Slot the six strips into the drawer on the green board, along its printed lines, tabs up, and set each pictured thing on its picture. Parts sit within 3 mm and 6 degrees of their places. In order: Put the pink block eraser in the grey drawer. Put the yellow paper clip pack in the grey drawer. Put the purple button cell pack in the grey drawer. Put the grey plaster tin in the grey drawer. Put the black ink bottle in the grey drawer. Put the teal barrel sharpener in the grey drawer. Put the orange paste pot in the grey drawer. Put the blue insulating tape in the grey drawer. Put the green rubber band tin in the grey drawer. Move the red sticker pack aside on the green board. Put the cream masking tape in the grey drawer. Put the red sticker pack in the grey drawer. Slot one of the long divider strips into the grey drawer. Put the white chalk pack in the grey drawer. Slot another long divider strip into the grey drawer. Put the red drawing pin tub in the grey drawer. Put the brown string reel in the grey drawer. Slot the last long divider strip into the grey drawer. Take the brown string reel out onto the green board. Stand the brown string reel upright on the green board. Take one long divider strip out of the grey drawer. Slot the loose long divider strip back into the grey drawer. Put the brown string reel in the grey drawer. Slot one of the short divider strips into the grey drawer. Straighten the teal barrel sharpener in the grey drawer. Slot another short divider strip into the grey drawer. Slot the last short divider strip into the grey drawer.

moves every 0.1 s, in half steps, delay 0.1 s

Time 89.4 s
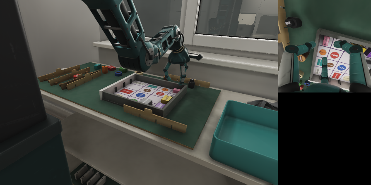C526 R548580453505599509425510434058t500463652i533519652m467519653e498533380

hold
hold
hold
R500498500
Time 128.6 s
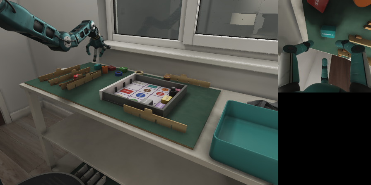C526 R422579553473591532424500435070t500457653i537522653m462522652e405538461

R500530500500496500500
R500542500
R500548498
R500544500
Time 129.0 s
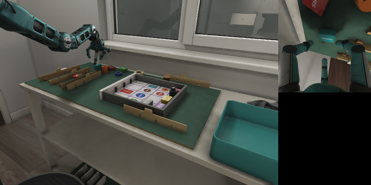C526 R422586553472591532426500433070t500457653i537522653m462522652e405539460

R500536500500500500500
R500528500
R500520500
R500512500
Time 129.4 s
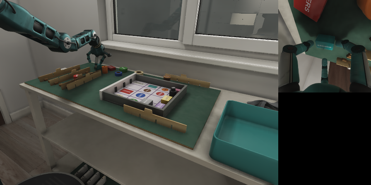C526 R422592553472591531426500433070t500457653i537522653m462522652e405539460

R500504500
hold
hold
Rt500507500i496498501
hold
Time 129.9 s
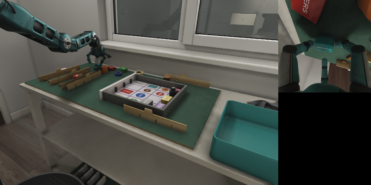C526 R422593553472591532426500433070t500457653i537522653m462522652e405539460

Ri496498501
Ri495497500
Ri494497499
Rt500501499i494496499
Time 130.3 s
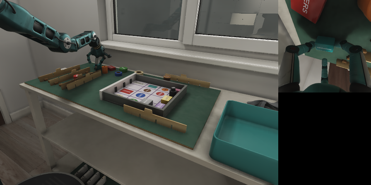C526 R422593553472591532426500433063t500463653i533519654m462522652e405539460

Rt500502498
Rt500504498
Rt500505498
Rt500506499
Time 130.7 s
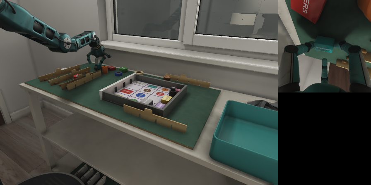C526 R421593553472591532426500433062t500462652i532518654m462522652e405539460

hold
hold
R500494500
R500488500
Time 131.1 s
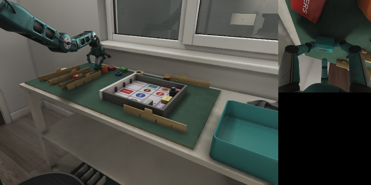C526 R422593553472591532426500433061t500464652i533519654m462522652e405539460

R500470500
R500452500
R506430499498502500500
R518420495498506500500
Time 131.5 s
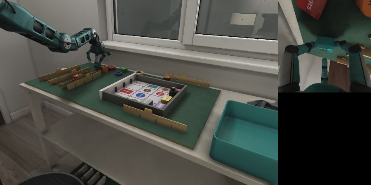C526 R422586553472591532425500433061t500464652i533519654m462522652e406538461

R550436482498520500500
R582466469496534499500
R601488461496542499500
R605496456496542499500
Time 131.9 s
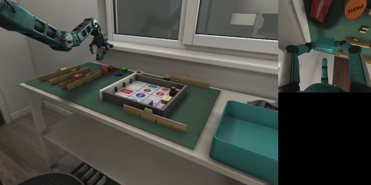C526 R434575549478591534415499447061t500464652i533519654m462522652e410537459

R602500452496542499500
R598500449498544498500
R595500445498544498500
R595500443498544498500
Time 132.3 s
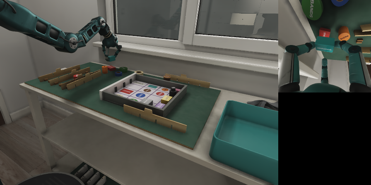C526 R455575539490592538403499475061t500464652i533519654m462522652e417539456

R594500439498544498500
R591500436498544498500
R589500432498544498500
R585498431498544498500
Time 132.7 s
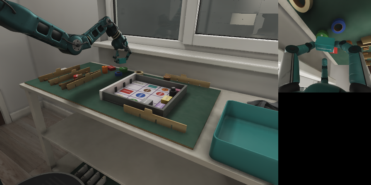C526 R477575525504593537401500510061t500464652i533519654m462522652e423539452

R582500427500544500500
R580500425500544500500
R579502421500544498500
R577500418500544498500
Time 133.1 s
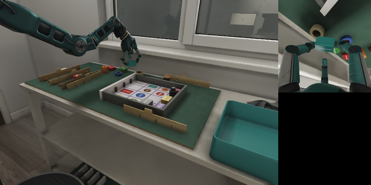C526 R492575512514593535407500537061t500464652i533519654m462522652e429539447

R572500414500546498500
R568500413502546498500
R564500412502544498500
R561502410502544498500
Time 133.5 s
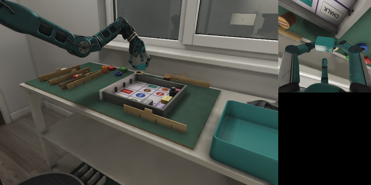C526 R507575494526592530424500565061t500464652i533519654m462522652e435540442

R557504410502544498500
R548510418502540498500
R534514440502528498500
R517516467500514498500
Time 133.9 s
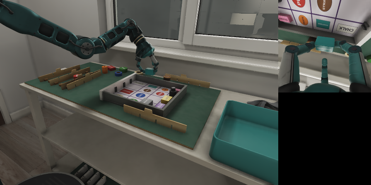C526 R519577475535591522447500585061t500464652i533519654m462522652e440540437

R506510489
hold
R500498500500502500500
hold
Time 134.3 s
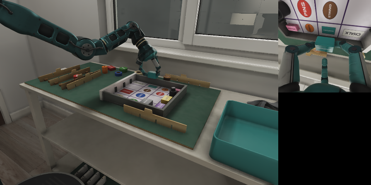C526 R520578474536591521449500586061t500464652i533519654m462522652e440540436

hold
R500510500
R500522500500498500500
R500540498
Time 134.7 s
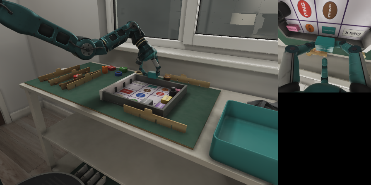C526 R520579474536591521449500586061t500464652i533519654m462522652e440540436

R502550498
R502550500
R500540500
R498526500
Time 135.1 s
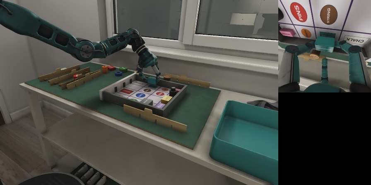C526 R520588474536591521449500586061t500464652i533519654m462522652e439542435

R498514500
R500504500
R500502500
hold
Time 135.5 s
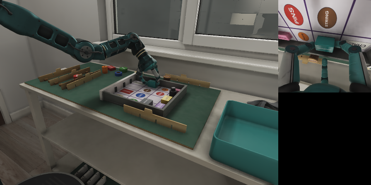C526 R520591474536591522449500586061t500464652i533519654m462522652e439542435

hold
Rt500499501i496498499
Rt500500501i499499500
Rt500500499i501500500
Rt500500499i502501500m499501500
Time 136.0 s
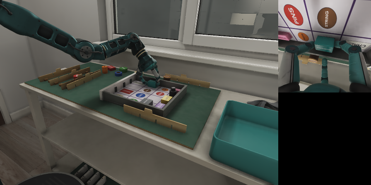C526 R520591474536591521449500586063t500462653i533519654m462522652e439542435

Rt500499499i502501500m498501500
Ri502501500
Rt500499500m499500500
Rm501499500
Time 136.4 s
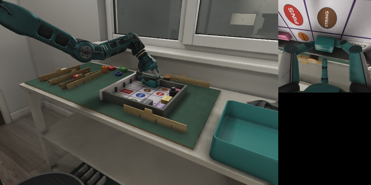C526 R520591474536591521449500586066t500461652i535520654m461522652e439542435

Rt500499500i502501500m503498500
Rt500498500i502501499
hold
R500494500t500499501
R500488500t500499501
R500472500
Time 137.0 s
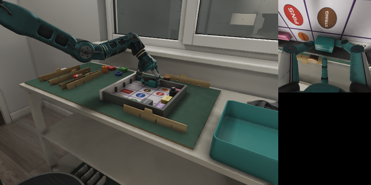C526 R520591474536591521449500586067t500459652i537521653m464521653e439542435

R498454502500498498500i499500500
R492438511498494498500
R480434527496486501500
R459450553494472501500
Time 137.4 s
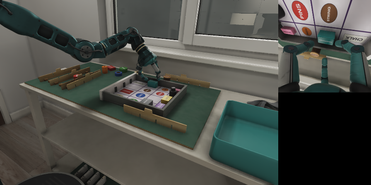C526 R519581475536591522446501584067t500458653i537521653m464521653e439541437

R440476574492460501500
R427496582490454500500
R425498582490452500500
R421500579490450500500
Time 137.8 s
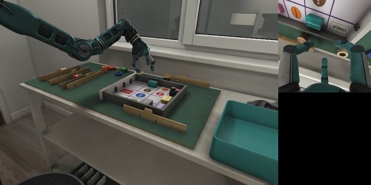C526 R506576490529592525425506566067t500458653i536521653m464521653e432543442

R418500575490450500500
R416500571492452499500
R413500570492452499500
R411502566492450499500
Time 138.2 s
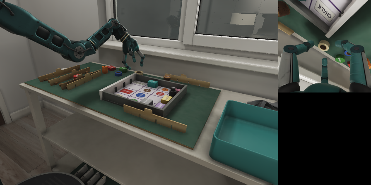C526 R489576505521594527407510536067t500458653i536521653m464521653e423546446

R408502562492450499500
R408500558494450499500
R405500555494450499500
R402498551494450499500
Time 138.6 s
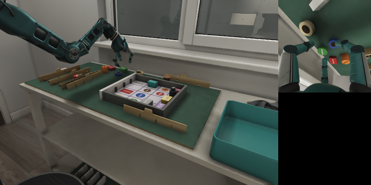C526 R470576517512595527401512501067t500458653i536521653m464521653e415549448

R400498549494450499500
R403498543496450499500
R410498536496454499500
R433498524498466498500
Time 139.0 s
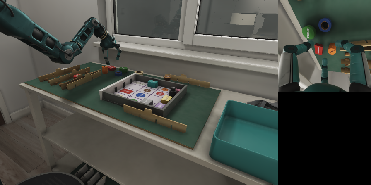C526 R450576527504597526407513465067t500458653i536521653m464521653e408550450

R460500516498480500500
R483500507
hold
hold
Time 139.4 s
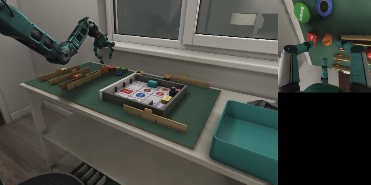C526 R442576529501597525412513454067t500458653i536521653m464521653e406550451

hold
R502502500t500505500i495497500m504497500
R502506500
R500510500t500506500i495497500m504497500
R500512502t500504500i496498500m504498500
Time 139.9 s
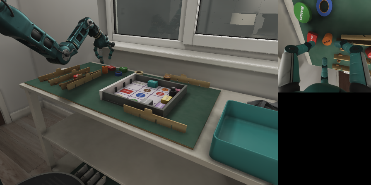C526 R442576529501597525412513454058t500463653i532519653m467519653e406551450

R500514502t500504499i495497499m505497499
R500516502t500502500i498499500m502499500
R500514502
R502516502
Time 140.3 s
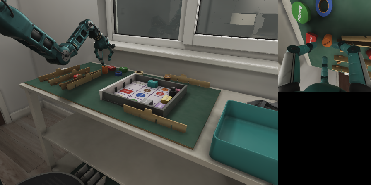C526 R442579530501597525412513454050t500467652i528516652m471517652e406551450

R502528500
R500542500
R500544500
R500536500
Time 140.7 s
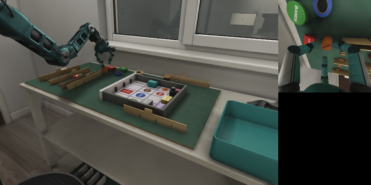C526 R442586530501597525412512454050t500467653i529517653m471517652e405553448

R500524500
R500516500
hold
hold
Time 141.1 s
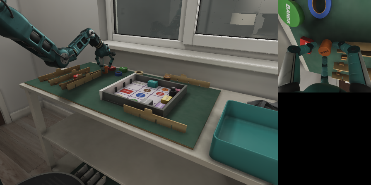C526 R442590530501597525412513454050t500467653i529517653m471517652e405554448

hold
Rt500506500i495497500m505497500
Rt500512500i490494500m510494500
Rt500511500i490494500m510494500
Rt500503499i495497499m504498499
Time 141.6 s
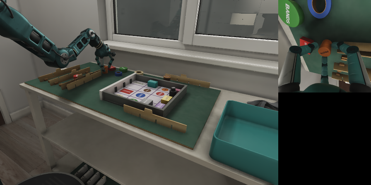C526 R442590530501597525412513454034t500476653i522513653m477513653e405554448

Rt500505497i492496496m507496497
hold
R500498500
R500492500
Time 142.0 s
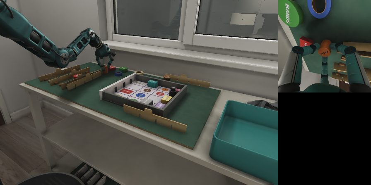C526 R442590530501597525412513454033t500476652i521512652m478513652e405554448

R498478498
R498460500
R502440500
R510422497500502500500
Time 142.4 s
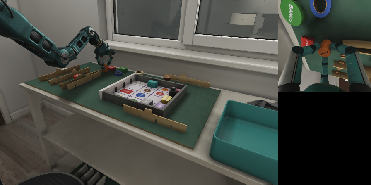C526 R442585530501597525412513454033t500476652i521512652m478513652e405552449

R535426489500506500500
R571452477500510500500
R598480465500512500500
R607496458500514500500
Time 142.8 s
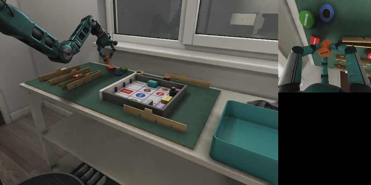C526 R455573526503597525410513459033t500476652i521512652m478513652e412548450

R607498456500516500500
R602500452500516500500
R599498449500514500500
R597500443500514500500
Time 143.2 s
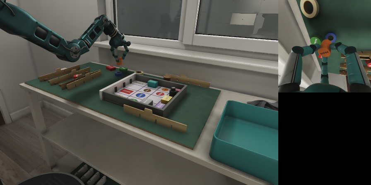C526 R473573518504597525406512468033t500476652i521512652m478513652e423546447

R596498439500514500500
R594500437500514498500
R593498433500516498500
R589500430500516500500
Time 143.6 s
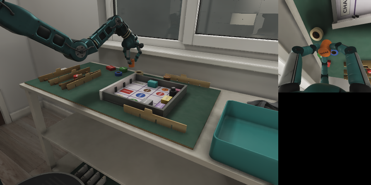C526 R493572505507597524403512478033t500476652i521512652m478513652e432543441

R586500426500514500500
R583500423500514500500
R581498421500514498500
R577500418500514498500
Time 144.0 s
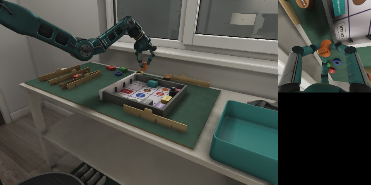C526 R511572490509597523401512488033t500476652i521512652m478513652e441540435

R572500416500514498500
R570498413500514500500
R568502411500514500500
R562508412500514500500
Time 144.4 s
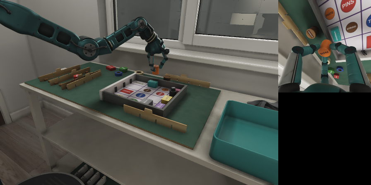C526 R528573470512597522401512499033t500476652i521512652m478513652e448538427

R548512430500510500500
R530512455500506498500
R511512480t500504499i494496498m506495497
hold
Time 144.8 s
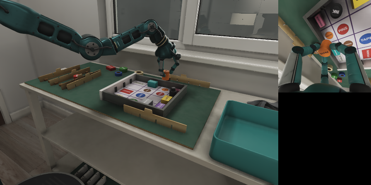C526 R535575460513597521401513504033t500476652i521512652m478513652e451537422

R500500500
hold
hold
R500510500498502502500t500502499i496497498m504497498
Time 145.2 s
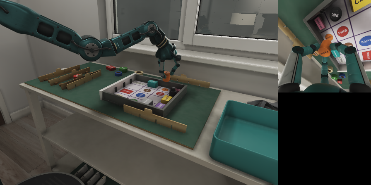C526 R535575460513597521401513504033t500476652i522513653m478513652e451537421

R500522502496502503500m504497498
R500536502496500503500m504497498
R500546502496500503500m504497498
R500548500
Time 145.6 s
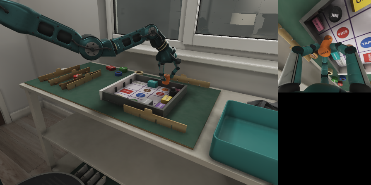C526 R535582460511598519401511504033t500476652i522513652m478513652e452536422

R500540502
R498526500
R498514500
R500506500t500503499i496497498m504496498
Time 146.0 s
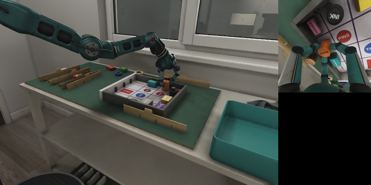C526 R535588460511598518401511504033t500476652i522513652m478513652e451537422

Ri496497498m504496498
R500500500i496497498m504496498
Ri496497498m504496498
Rt500502499i497498499m503497499
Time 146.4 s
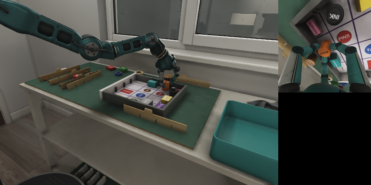C526 R535589460511598519401511504033t500476652i522513652m478513652e451537422

Rt500501500i499499500m501499500
Rt500499500i501500500m499500500
Rt500498500i501501500m499501500
Rt500498500i502501500m498501500
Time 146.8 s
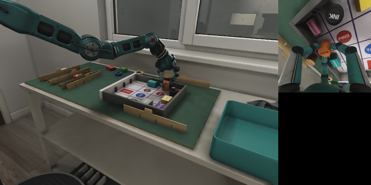C526 R535589460511598519401511504036t500474652i523513652m477513652e451537422

Rt500497500i502501500m498501500
Ri502501500
hold
R500498500t500498500
R500494500
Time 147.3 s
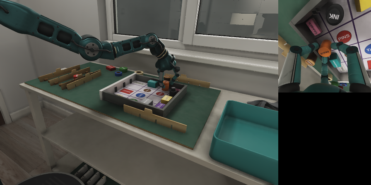C526 R535589460511598518401511504041t500472652i525515653m475514652e451537422

R500486500m499501500
R500468500i501500500
R499452504
R489444520498498502500
